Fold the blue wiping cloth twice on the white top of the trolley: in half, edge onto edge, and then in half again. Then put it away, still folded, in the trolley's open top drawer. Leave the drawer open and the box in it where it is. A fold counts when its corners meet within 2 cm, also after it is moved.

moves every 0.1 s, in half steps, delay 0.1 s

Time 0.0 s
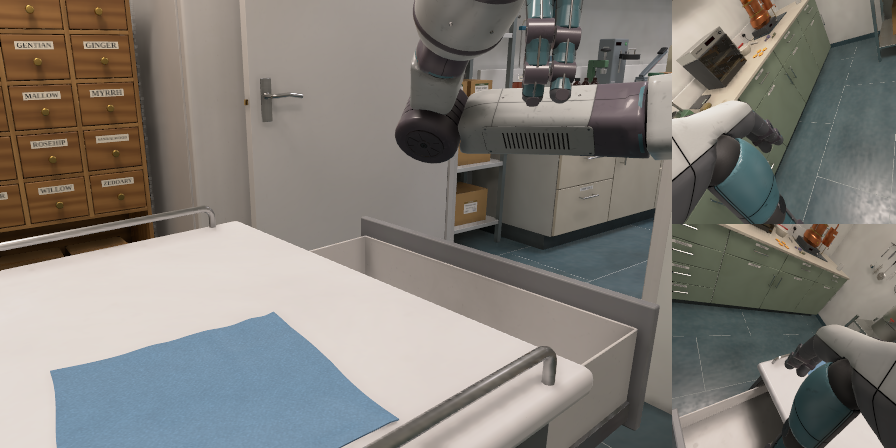C517 R553510400501600500480500402119t521486652i530630654m506630655e544533509 L644499319500600500521500598119t522514652i530370654m506370654e760467316

hold
Ri499500500m500498500
Ri497500500m500476498
Ri494500500m501446482
Ri493500499m502435454
R500500500m502455449
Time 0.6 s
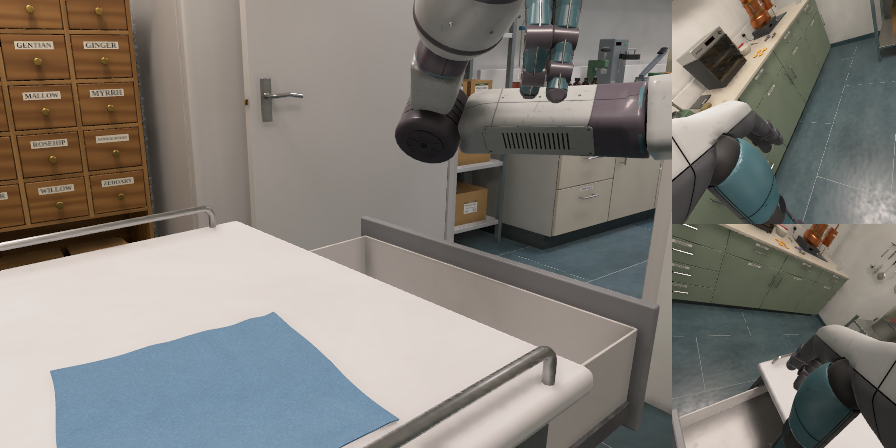C517 R553510400501600500480500402101t521486652i525629653m506586643e544533509 L644499319500600500521500598119t522514652i530370654m506370654e760467316

Rm502482466
Rm501495487 L500500500
Rm500498492
Ri499499500
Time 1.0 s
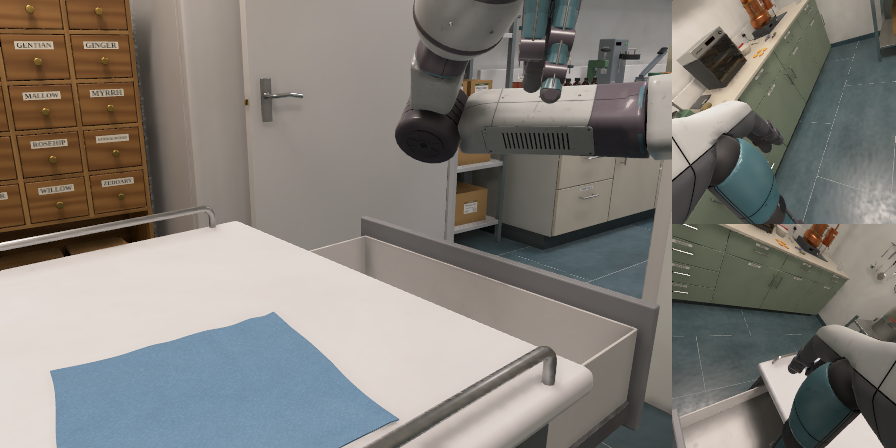C517 R553510400501600500480500402084t521486652i522626654m508554598e544533509 L644499319500600500521500598119t522514652i530370654m506370654e760467316

R490504493500504498500t500503501i500496501m500500496
R475512482500510496500t500507501i500494500
R460520469498516494500t500510501i500493499
R451524462498520494500t500510501i500493499
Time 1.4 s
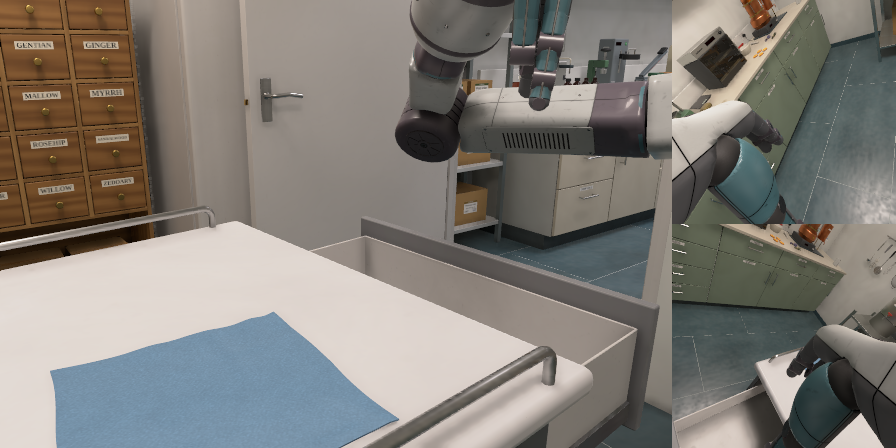C517 R549511398503600500475501403074t522492653i522618656m508554593e544532508 L644499319500600500521500598119t522514652i530370654m506370654e760467316

R447526460498522494500t500510500i500492499
R447526458498522494500t500510500i500491500
R447526458498522494500t500510500i500490500
R447526460498522494500t500510500i500490500e494486494
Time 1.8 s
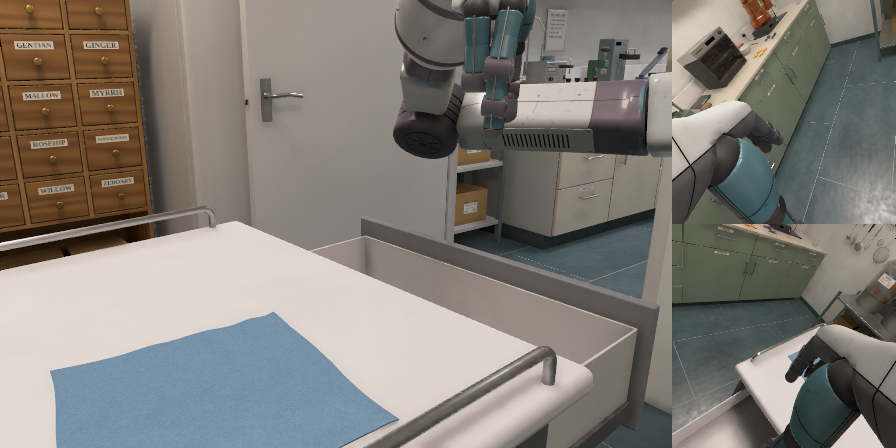C517 R538517389509600499460503409055t522505653i522606655m508554593e542531506 L644499319500600500521500598119t522514652i530370654m506370654e760467316

R447526460496522494500t500510500i500490500
R447524460496522494500t500510500i500495500
R447524458498524494500t500510500i500495500
R445526458498524494500t500500499m500500499
